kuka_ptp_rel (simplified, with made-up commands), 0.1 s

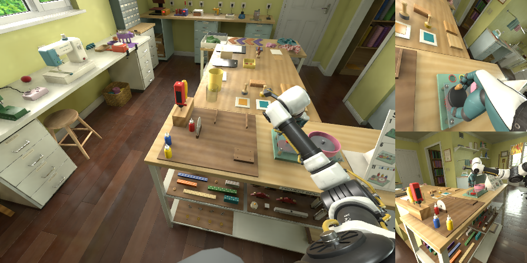R joints 15 52 95 16 -97 70, 427 -596 124, 1 0 -100, 27 -96 0, 50, tips 15 12 125, 24 77 125, 6 77 125, -10 43 56, -22 42 51. Torso joints 390. Base. Head -23 42. Camera 75 -39 617, 67 -28 -69, -39 -92 0

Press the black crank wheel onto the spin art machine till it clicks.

PTP_REL {A1 -1.21, A2 0.26, A3 -0.45, A4 0.21, A5 1.40, A6 0.55}
GRIP(35.6)
